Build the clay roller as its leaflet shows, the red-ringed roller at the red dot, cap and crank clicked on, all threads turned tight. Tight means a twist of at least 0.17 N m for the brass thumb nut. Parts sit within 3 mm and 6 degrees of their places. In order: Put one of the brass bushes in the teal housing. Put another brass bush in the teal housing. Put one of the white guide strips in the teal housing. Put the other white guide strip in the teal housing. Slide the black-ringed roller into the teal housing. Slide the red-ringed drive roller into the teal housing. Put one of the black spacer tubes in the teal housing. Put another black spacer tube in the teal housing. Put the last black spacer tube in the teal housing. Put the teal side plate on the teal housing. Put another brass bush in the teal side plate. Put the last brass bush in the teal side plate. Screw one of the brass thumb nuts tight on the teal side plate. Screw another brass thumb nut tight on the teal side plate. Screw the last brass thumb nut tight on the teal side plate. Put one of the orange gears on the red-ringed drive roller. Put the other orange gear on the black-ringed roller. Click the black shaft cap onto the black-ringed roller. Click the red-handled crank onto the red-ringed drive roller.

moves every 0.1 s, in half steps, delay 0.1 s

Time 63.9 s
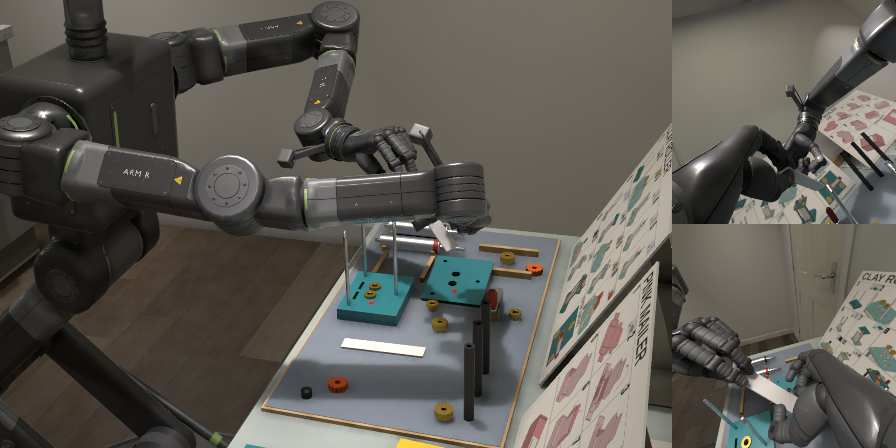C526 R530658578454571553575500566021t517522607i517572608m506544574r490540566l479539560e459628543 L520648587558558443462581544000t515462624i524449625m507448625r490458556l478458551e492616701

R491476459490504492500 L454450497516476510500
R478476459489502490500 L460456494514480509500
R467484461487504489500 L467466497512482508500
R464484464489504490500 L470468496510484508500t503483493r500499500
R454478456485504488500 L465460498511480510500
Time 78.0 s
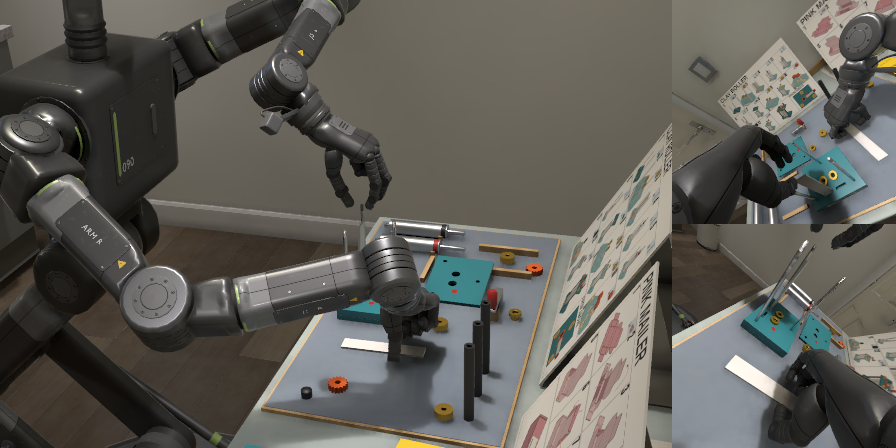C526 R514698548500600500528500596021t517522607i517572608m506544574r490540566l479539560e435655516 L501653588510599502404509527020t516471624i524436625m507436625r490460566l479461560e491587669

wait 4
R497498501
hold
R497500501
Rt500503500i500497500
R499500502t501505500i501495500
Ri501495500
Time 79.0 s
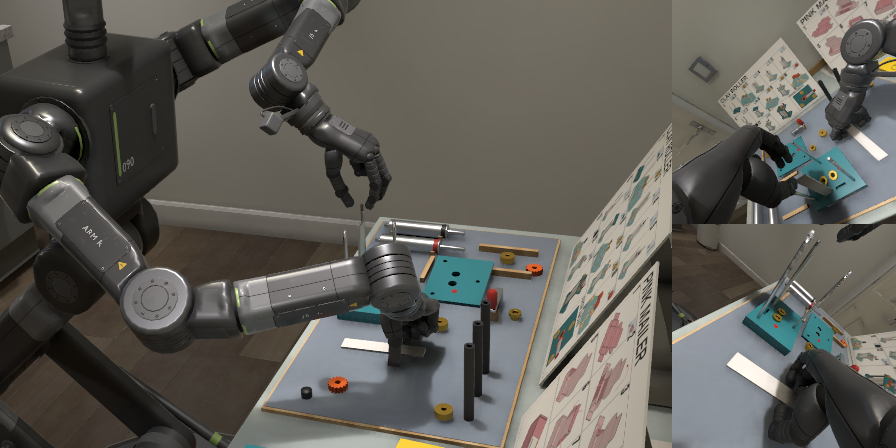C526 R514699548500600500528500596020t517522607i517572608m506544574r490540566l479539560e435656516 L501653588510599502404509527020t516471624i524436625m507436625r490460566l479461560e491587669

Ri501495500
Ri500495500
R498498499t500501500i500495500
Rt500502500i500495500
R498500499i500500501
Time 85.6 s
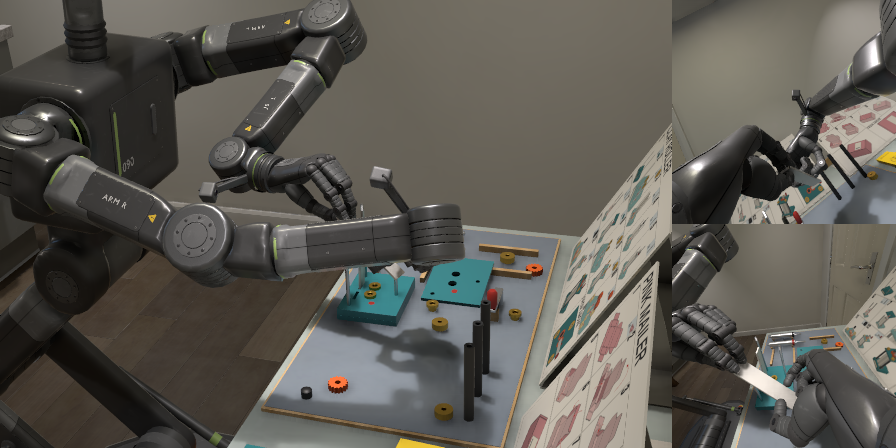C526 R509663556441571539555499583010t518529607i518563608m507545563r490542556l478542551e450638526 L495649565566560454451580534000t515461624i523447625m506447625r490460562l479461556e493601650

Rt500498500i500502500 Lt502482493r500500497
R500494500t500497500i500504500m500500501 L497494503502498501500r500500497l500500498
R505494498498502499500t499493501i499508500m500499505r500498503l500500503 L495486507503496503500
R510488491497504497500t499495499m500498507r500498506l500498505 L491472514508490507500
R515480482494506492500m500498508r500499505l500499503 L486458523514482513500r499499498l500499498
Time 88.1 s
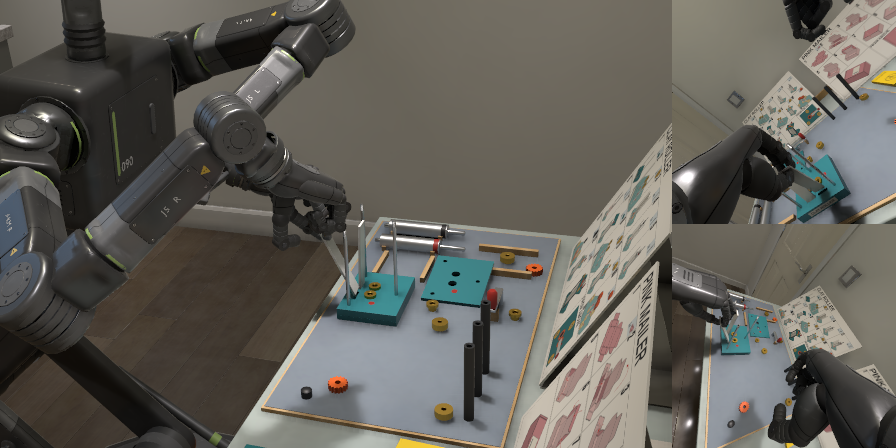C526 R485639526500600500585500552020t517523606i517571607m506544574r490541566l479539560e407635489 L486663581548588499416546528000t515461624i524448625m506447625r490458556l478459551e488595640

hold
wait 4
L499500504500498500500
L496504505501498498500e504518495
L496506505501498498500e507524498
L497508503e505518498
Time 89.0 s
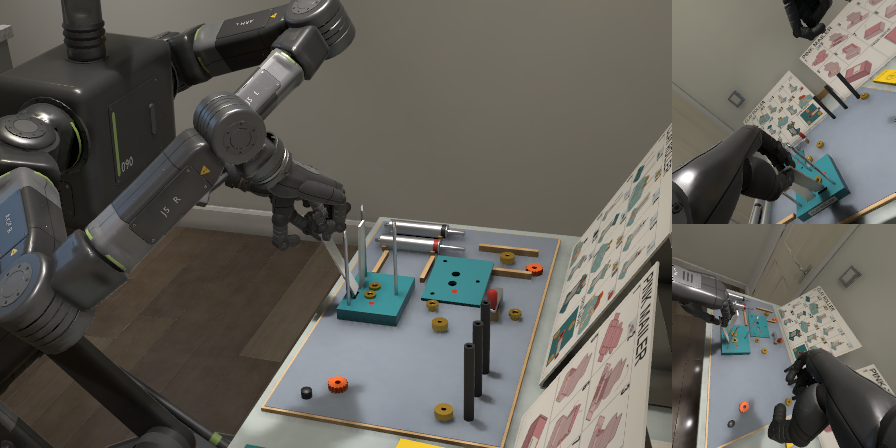C526 R485640526500600500585500552020t517523606i517571607m506544574r490541566l479539560e407635489 L486663581548588500416546528000t515461624i524448625m506447625r490458556l478459551e488595640

R499496502 L501502503
L499504502
L499502502
L499502502
L501504503
hold
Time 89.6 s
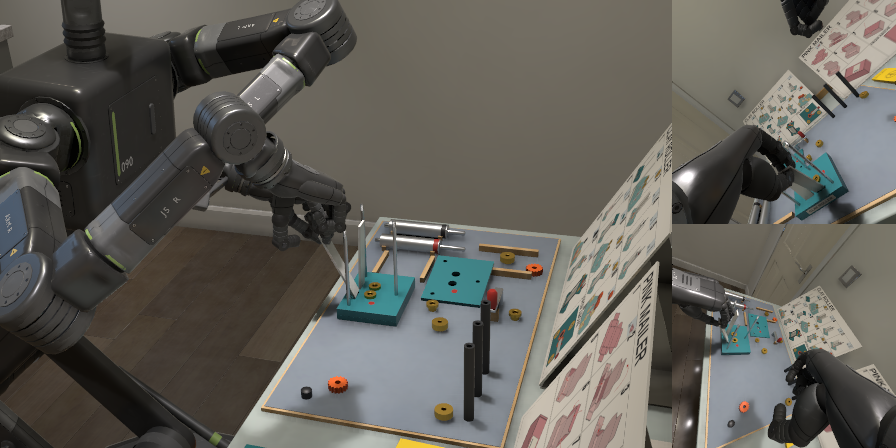C526 R485639526500600501585500552020t517523606i517571607m506544574r490541566l479539560e407635489 L486664581549587500416547528000t515461624i524448625m506447625r490458556l478459551e488598639

L499498502
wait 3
L499498504
hold
hold
L497498503
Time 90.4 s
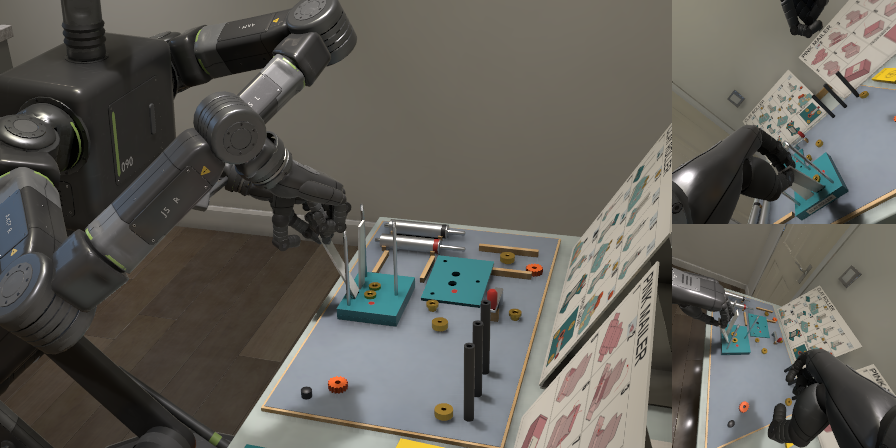C526 R485639526500600501585500552020t517523606i517571607m506544574r490541566l479539560e407635489 L486664581548587500416546528000t515461624i524448625m506447625r490458556l478459551e488598640

L494498504
L492500504e501514496
L490500503e503522497
L492500499e505528498
L496498499e501522496
L499502497
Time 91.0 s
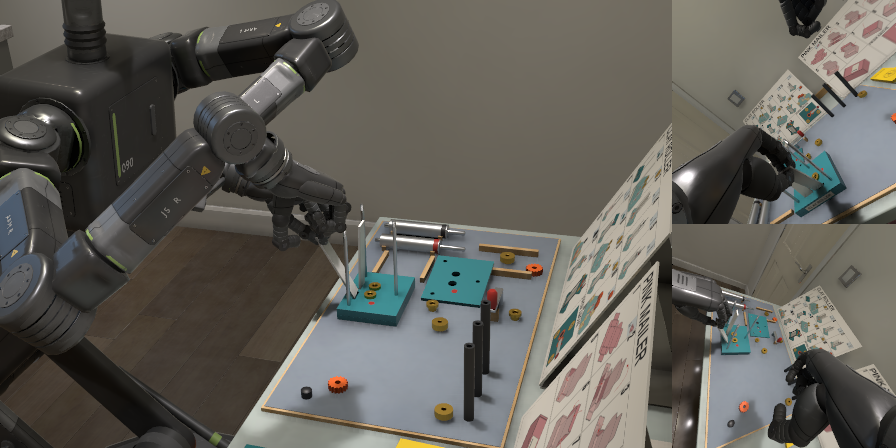C526 R485639526500600501585500552020t517523606i517571607m506544574r490541566l479539560e407635489 L485665581549587501416546528000t515461624i524448625m506447625r490458556l478459551e489601639

L499500497
hold
hold
hold
L511494506497500508500
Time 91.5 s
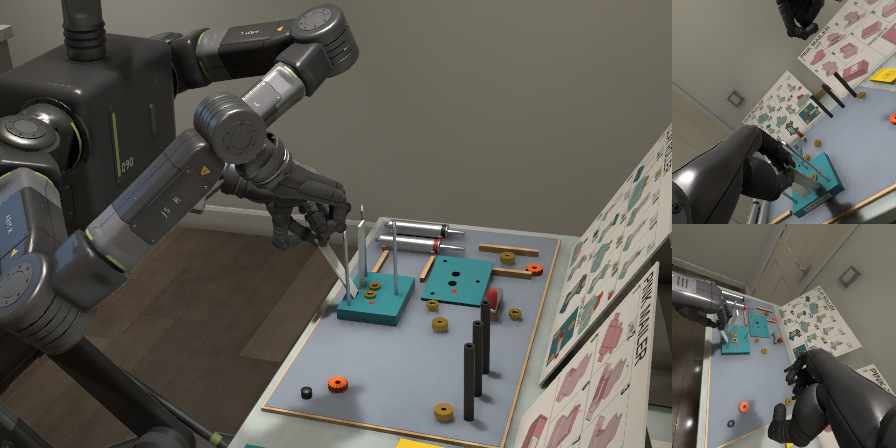C526 R485639526500600501585500552020t517523606i517571607m506544574r490541566l479539560e407635489 L485665580548587501416546528000t515461624i524448625m506447625r490458556l478459551e489603639

L523492508496502518500
L535488510495502526500
L537490511496504530500
L540490507497502533500
L539494505499502534500
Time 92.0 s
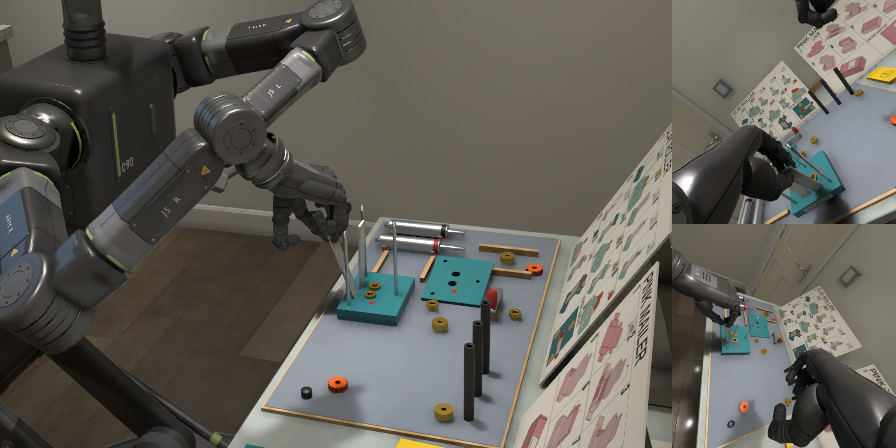C526 R485639526500600500585500552020t517523606i517571607m506544574r490541566l479539560e407635489 L490664581533594497410533528000t515461624i524448625m506447625r490458556l478459551e493602650

L540496501500502532500e510498556
L538498500500502530500e507500547
L527502501501500522500
L514508503
L504506501501500504500
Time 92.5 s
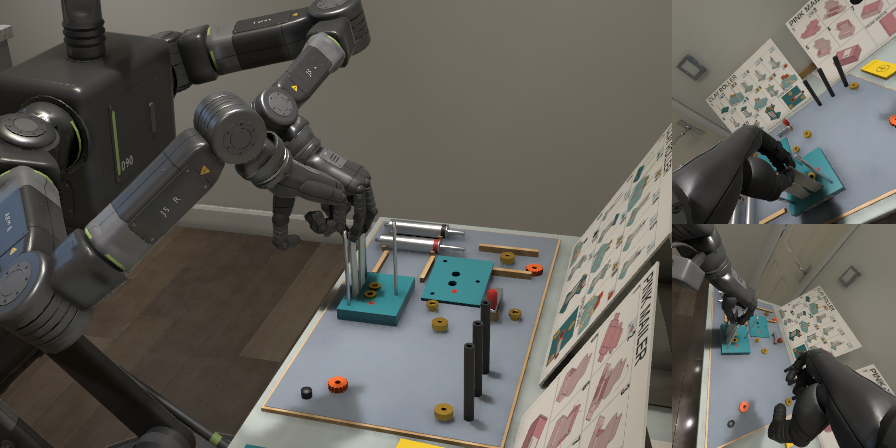C526 R485639526500600501585500552020t517523606i517571607m506544574r490541566l479539560e407635489 L498664581511599497405511529000t515461624i524448625m506447625r490458556l478459551e495603663

hold
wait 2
L499498502t501484494m499509495r500499500
L501498503t501488496i497508497m499507496
L504500501t501490497i498507498m500506497
L504500501t501491498i498506498
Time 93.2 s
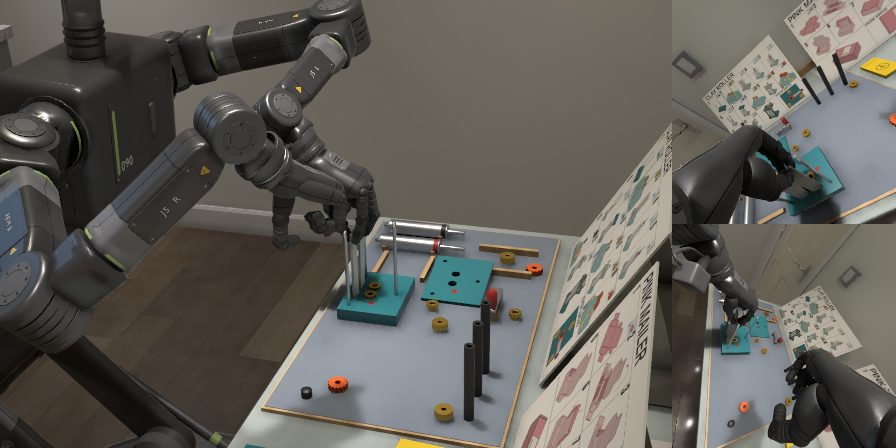C526 R485639526500600500585500552020t517523606i517571607m506544574r490541566l479539560e407635489 L498665581510600498405510529000t515462624i524448625m506447625r490457556l478459551e496603663

Lt501492498i499505498m500505498
Lt500494498i499503498m500503498
L499498502t500498499i500501499m500501499
Lt500501500i500499500m500499500
L499496502t500501500
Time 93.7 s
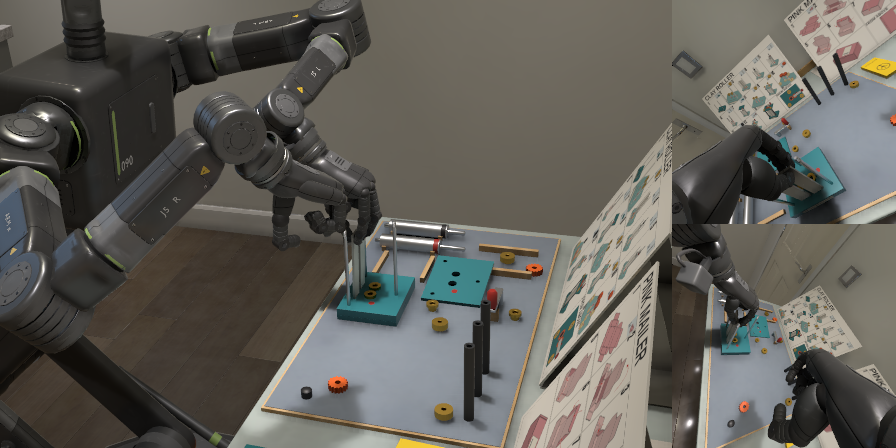C526 R485639526500600500585500552020t517523606i517571607m506544574r490541566l479539560e407635489 L499665581510600498405510529000t515463624i523447625m507447625r490457556l478459551e496604663

Lt500502500i500498500m499498500
Lt500502500i500498500m500498500
Lt500506500i500493500m500493500r500501501l500501501
Lt500509500i500489500m500490500r500500503l501503503
Lt500506500r500501504l500501504
L499492504r500502507l500501503
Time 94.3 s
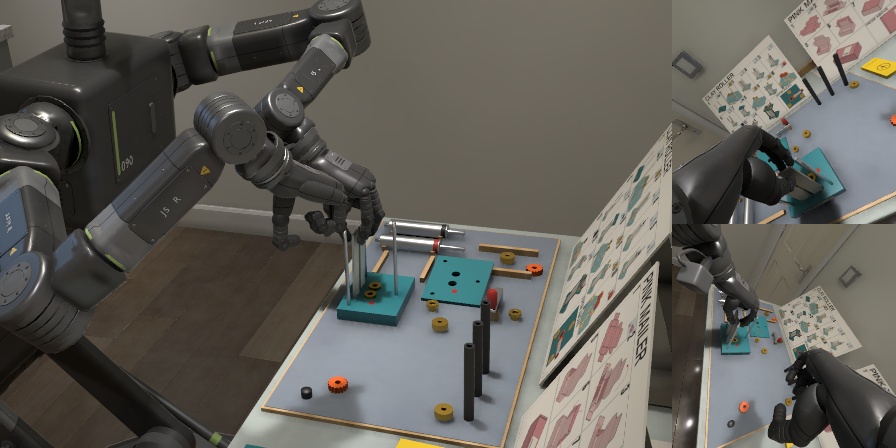C526 R485639526500600501585500552020t517523606i517571607m506544574r490541566l479539560e407635489 L499665581510600498405510529014t515469624i523440625m506440625r490458557l478460552e496604663

L499484504l500499504
L499468502r500501504
L499456502r500500502l500500503
L499444502r500500502
L497444503
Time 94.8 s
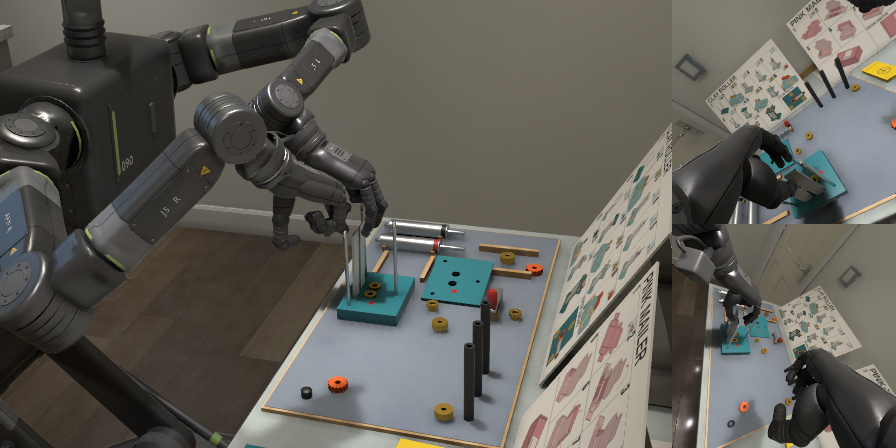C526 R485639526500600501585500552020t517523606i517571607m506544574r490541566l479539560e407635489 L499660581510599498405510529022t515472624i524434625m506435625r490460564l478460557e495601664

L499460504l501500501
hold
hold
L499498502l500501501
hold
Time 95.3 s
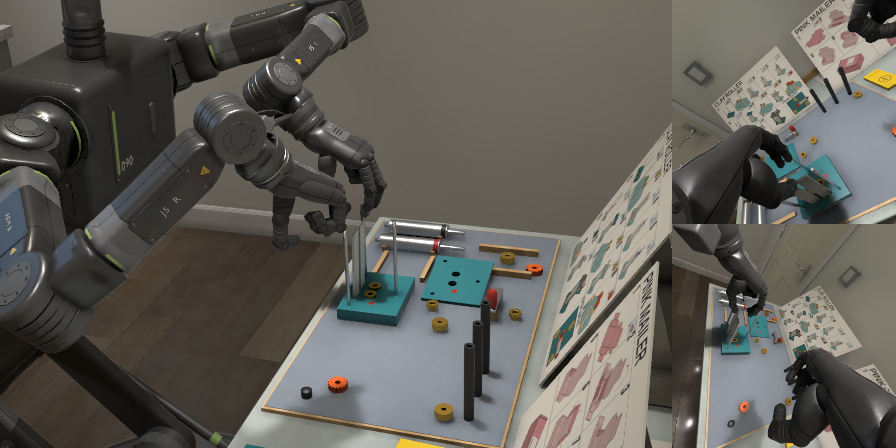C526 R485640526500600501585500552020t517523606i517571607m506544574r490541566l479539560e407635489 L499653581510600498405510529022t515472624i524434625m506435625r490460566l479461559e495598665

hold
Ri500501501
Rt500498504i499504506
Rt501489513i498514515
Rt502477517i498526516
Rt498470512i500528509
Rt498476504
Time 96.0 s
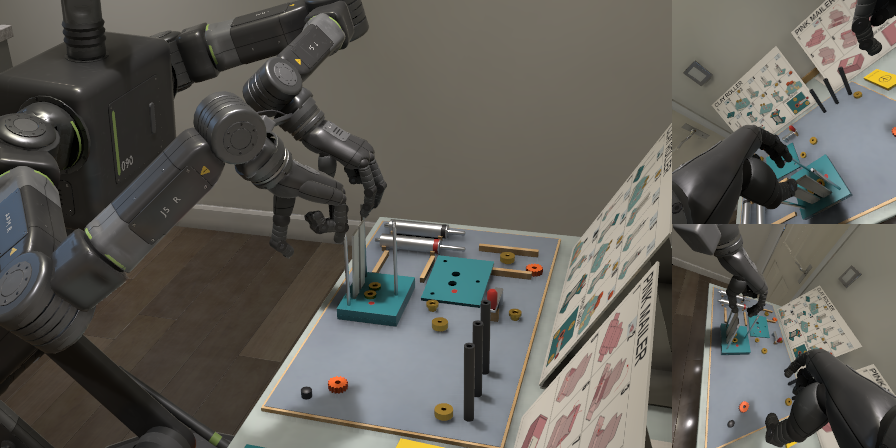C526 R485639526500600500585500552038t518512619i514587623m506544574r490541566l479539560e407635489 L499653581510600498405510529022t515472624i524434625m506435625r490460566l479461560e495598665

Rt497488500i501507499
Rt499495499
Ri500501500
hold
Lt500504501i500494502m500503498
Lt500516502i498481503m499515486
Lt500530501i495469501m499521468
Lt500534498i495468497m500517456
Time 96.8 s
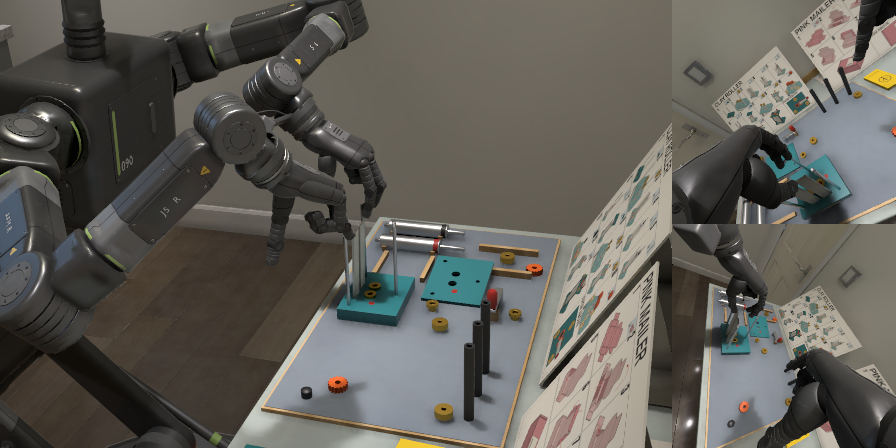C526 R485639526500600501585500552071t515488623i515604624m506544574r490541566l479539560e407635489 L499653581510600498405510529028t515477625i523427628m506440621r490460566l479461560e494598665

Lt501525496i494479495m501507468
Li496490497
Lm500500495
Li499497499m500499496
hold
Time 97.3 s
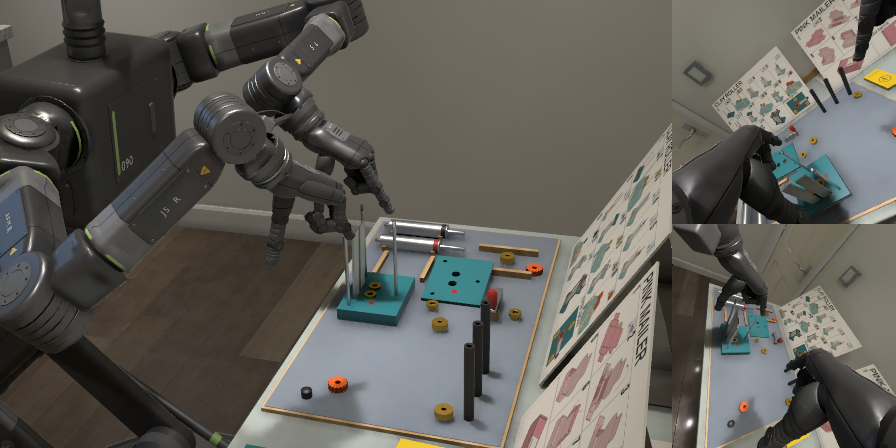C526 R485639526500600501585500552071t515488623i515604624m506544574r490541566l479539560e407635489 L499653581510600498405510529070t515511623i516395624m506457578r490460566l479461560e494598665

hold
Lm500500499
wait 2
R502492513500506500500t500504501i500496501 L503498510500506500500t500489502i500504501
R508486526500512500500t500510501i500490501 L507498517500512500500t499484502i499509502
R515476550500522500500t500511501i500488501 L516500533500522500500t499483501i499511501e503500558
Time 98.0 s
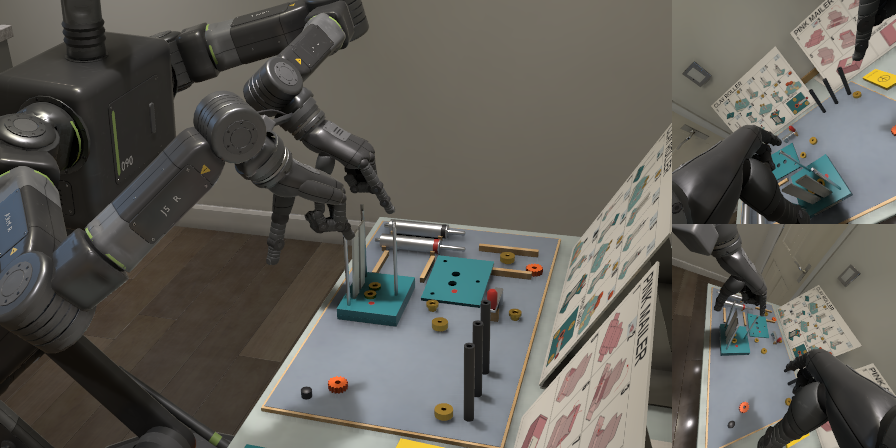C526 R486639527500600501586500550067t515490624i515601625m506544574r490541566l479539560e407635489 L499653581510600498405510531065t516507624i516397625m506456574r490460566l479461560e495598665

R523468569501532498500t500513500i500491499 L520502547500532500500t500487500i500513500
R526460583499538497500t500512500i500491499 L527508558500538500500t500489500i500511500
R529458588499542497500t500513500i500489500 L526516560499542502500t500487500i500511500
R529458588500542500500t500513500i500487500 L528524559501542503500t500493500i500512500
R529458586501544498500t500512500i500487500 L527530556501544503500t500496500i500511500
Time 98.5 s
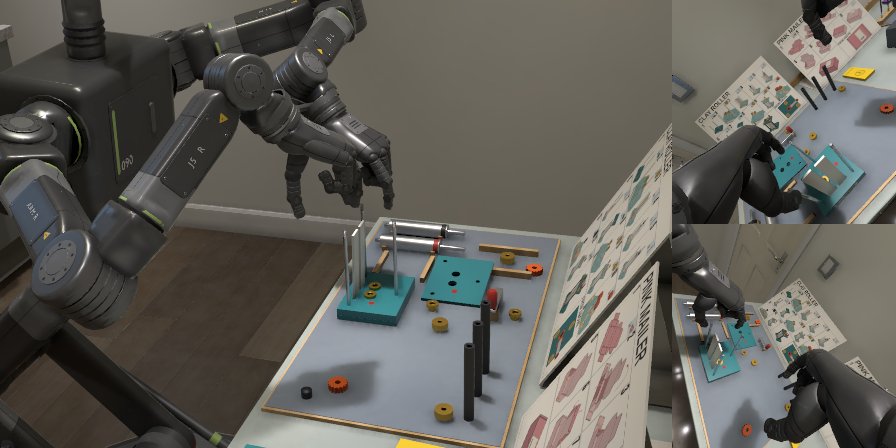C526 R491631543501600500597499525039t515510624i515583625m506544574r490541566l479539560e419631494 L505655592508600495417509555034t515485624i515416626m506456574r490460566l479461560e494601684

R529458586501544498500t500510500i500488500e585452553 L527532558501544503500t500498500i500505500
R529458586499542497500t500509500i500489500e575430553 L527534558500542500500i500504500e477526585
R527458588501542498500t500508500i500495500e564408554 L528534559500542500500t500502500i500501500
R527456588501542498500t500505500e556396559 L529532557500542500500t500497499i500506499m500500499r500500499l500499499
R527458586501544498500t500503499i500494499m500500499r500500499e552396571 L527532556501544503500t500498500i500501500m501500500r499500500l500499500
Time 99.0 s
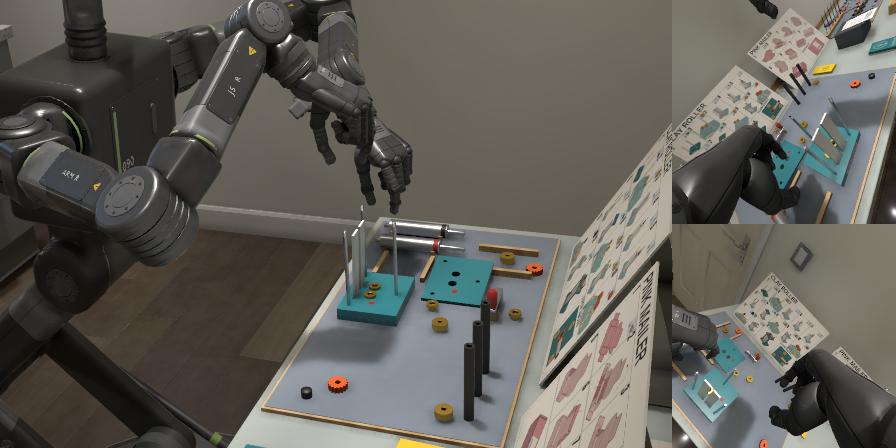C526 R498622564502600500600498490016t515524624i516568625m507544574r490541566l479539560e437617506 L511664606505600494441508580027t515483624i515425625m506456574r490460566l479461560e489607705

R528458584500544500500t499500500i500498500m499500500r500499500e548396582 L527532556502544501500t500496500i500504500m500500499
R527460581501542498500t500501500e534398584 L527532556502542501500t500500501i500499500m500500501r500500501
R524462576499538497500t500508498i500494498m500500499r500500499l500500499e525402587 L527534556503542499500i500499500
R520468560499530497500t500503500i499500500m500500501r500501500l501500500e518426576 L527534556503544499500t500501500
R512478540501520498500t500504499i500495499m501500500e511452555 L525532555503544499500
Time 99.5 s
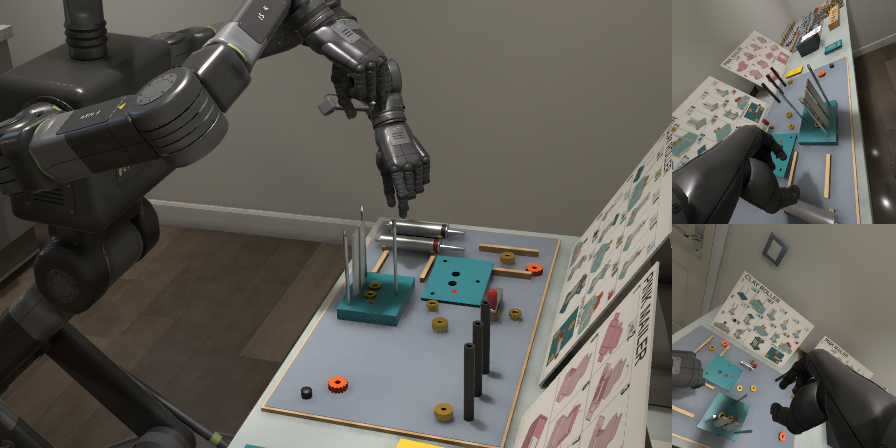C526 R504614581503600499592497461012t515527624i516564625m506543574r490540566l479539559e447593524 L517671618502600494468506594024t515481625i515427625m506456574r490460566l478460559e483612716

R505490517500510500500t500498501i500503501m500500501r500500501l500500501 L526532553502544501500
L527532552502544501500
L527534552502544501500
R496498499 L526534553503544499500
L526532553503544499500
